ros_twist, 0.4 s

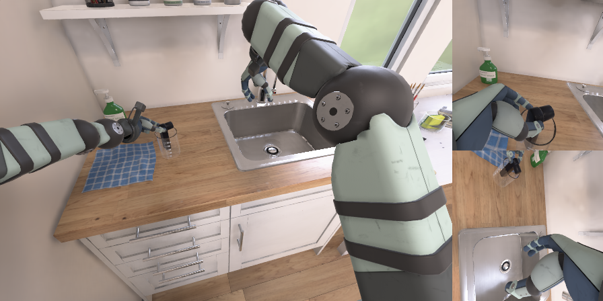R 620 -242 230, -10 -41 -90, 86 42 -29, 58, tips 12 3 104, 20 74 106, 6 74 105, -8 34 55. L 707 57 120, 32 -76 -57, -91 -42 4, 14, tips 13 -20 104, 12 -55 105, 6 -38 52, -8 -36 47. Camera 138 -21 477, 74 -19 -65, -25 -97 0

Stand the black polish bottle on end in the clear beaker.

right_twist: {linear: {x: 0.000, y: -0.001, z: 0.001}, angular: {x: 0.00, y: 0.00, z: 0.00}}
right_gripper: {position: 0.059}
right_thumb: {thumb_x: 0.000, thumb_y: 0.000, thumb_z: 0.000}
right_index: {index_x: 0.000, index_y: 0.000, index_z: 0.000}
right_middle: {middle_x: 0.000, middle_y: 0.000, middle_z: 0.000}
right_ring: {ring_x: 0.000, ring_y: 0.000, ring_z: 0.000}
left_twist: {linear: {x: 0.001, y: 0.002, z: -0.044}, angular: {x: 0.00, y: 0.00, z: 0.00}}
left_gripper: {position: 0.000}
left_thumb: {thumb_x: 0.000, thumb_y: 0.000, thumb_z: 0.000}
left_index: {index_x: 0.000, index_y: 0.000, index_z: 0.000}
left_middle: {middle_x: 0.000, middle_y: 0.000, middle_z: 0.000}
left_ring: {ring_x: 0.000, ring_y: 0.000, ring_z: 0.000}
